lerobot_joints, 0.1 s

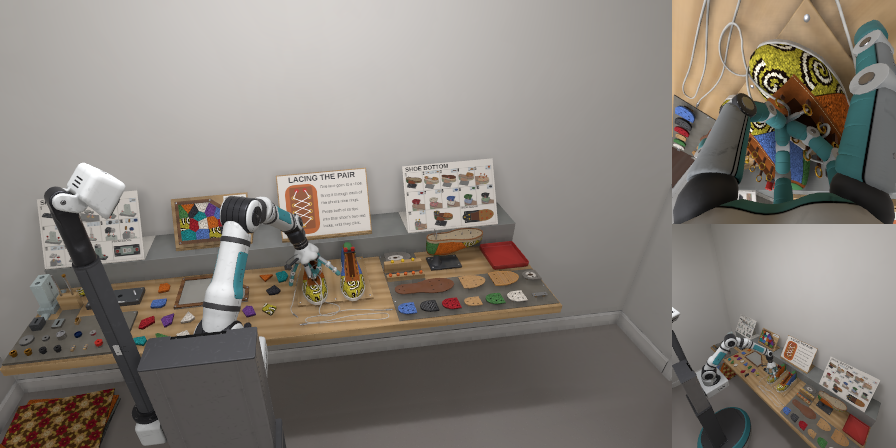R joints 22 34 97 -23 48 4, 567 -288 103, -5 -29 -96, 98 -20 1, 1, tips 0 -10 133, 102 -33 138, 7 7 133, -4 3 134, -102 -33 138. Torso joints 693. Base. Camera -833 -279 1203, 85 -6 -53, -10 -99 -5
{"j1.pos": 22.5, "j2.pos": 34.1, "j3.pos": 96.8, "j4.pos": -23.0, "j5.pos": 47.5, "j6.pos": 4.4, "grip.pos": 1, "thumb_x.pos": 0.0, "thumb_y.pos": -10.1, "thumb_z.pos": 133.1, "index_x.pos": 101.7, "index_y.pos": -32.9, "index_z.pos": 137.8, "middle_x.pos": 6.9, "middle_y.pos": 7.4, "middle_z.pos": 133.1, "ring_x.pos": -4.3, "ring_y.pos": 2.9, "ring_z.pos": 133.7, "little_x.pos": -102.1, "little_y.pos": -33.0, "little_z.pos": 137.7, "t1.pos": 692.6, "forward.pos": 0.0, "left.pos": 0.0, "turn_left.pos": 0.0}

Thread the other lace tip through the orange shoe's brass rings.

{"j1.pos": 23.2, "j2.pos": 33.2, "j3.pos": 98.4, "j4.pos": -21.4, "j5.pos": 44.5, "j6.pos": 3.6, "grip.pos": 0, "thumb_x.pos": 0.0, "thumb_y.pos": -7.7, "thumb_z.pos": 131.0, "index_x.pos": 101.8, "index_y.pos": -32.8, "index_z.pos": 137.8, "middle_x.pos": 4.0, "middle_y.pos": 5.5, "middle_z.pos": 130.7, "ring_x.pos": -1.2, "ring_y.pos": 1.8, "ring_z.pos": 131.6, "little_x.pos": -101.8, "little_y.pos": -32.6, "little_z.pos": 138.4, "t1.pos": 692.5, "forward.pos": 0.0, "left.pos": 0.0, "turn_left.pos": 0.0}
